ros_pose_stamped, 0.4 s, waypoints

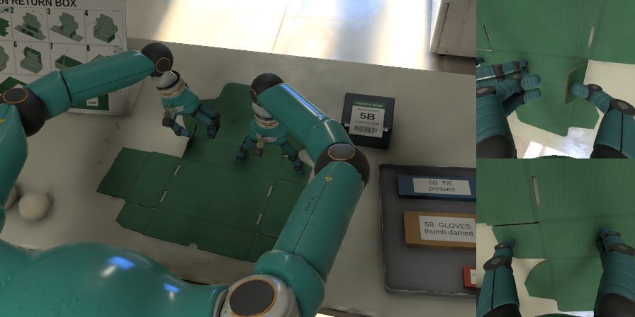R 636 -116 16, 2 0 -100, 8 100 0, 126, tips 0 -74 146, 12 75 146, -12 74 146. L 643 57 67, 2 -30 -96, 9 95 -29, 42, tips 0 31 131, 12 -28 131, -12 -28 131. Base. Camera -245 -333 1061, 63 21 -75, 25 -97 -6
right_pose: {position: {x: 0.6362, y: -0.1161, z: 0.0163}, orientation: {x: 0.042, y: 0.999, z: 0.000, w: 0.008}}
right_gripper: {position: 0.1261}
right_thumb: {thumb_x: 0.0000, thumb_y: -0.0744, thumb_z: 0.1459}
right_index: {index_x: 0.0115, index_y: 0.0751, index_z: 0.1464}
right_middle: {middle_x: -0.0115, middle_y: 0.0740, middle_z: 0.1464}
left_pose: {position: {x: 0.6432, y: 0.0570, z: 0.0673}, orientation: {x: 0.043, y: 0.988, z: -0.149, w: 0.019}}
left_gripper: {position: 0.0419}
left_thumb: {thumb_x: 0.0000, thumb_y: 0.0306, thumb_z: 0.1312}
left_index: {index_x: 0.0115, index_y: -0.0284, index_z: 0.1310}
left_middle: {middle_x: -0.0115, middle_y: -0.0284, middle_z: 0.1310}
base: {forward: 0.0000, left: 0.0000, turn_left: 0.000}

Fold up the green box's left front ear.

right_pose: {position: {x: 0.6352, y: -0.1185, z: 0.0036}, orientation: {x: 0.041, y: 0.999, z: 0.005, w: 0.004}}
right_thumb: {thumb_x: 0.0000, thumb_y: -0.0742, thumb_z: 0.1465}
right_index: {index_x: 0.0115, index_y: 0.0759, index_z: 0.1463}
right_middle: {middle_x: -0.0115, middle_y: 0.0744, middle_z: 0.1464}
left_pose: {position: {x: 0.6474, y: 0.0898, z: 0.1029}, orientation: {x: 0.043, y: 0.992, z: -0.121, w: 0.016}}
left_gripper: {position: 0.0464}
left_thumb: {thumb_x: 0.0000, thumb_y: 0.0327, thumb_z: 0.1296}
left_index: {index_x: 0.0115, index_y: -0.0307, index_z: 0.1307}
left_middle: {middle_x: -0.0115, middle_y: -0.0307, middle_z: 0.1307}
base: {forward: 0.0000, left: -0.0001, turn_left: 0.000}
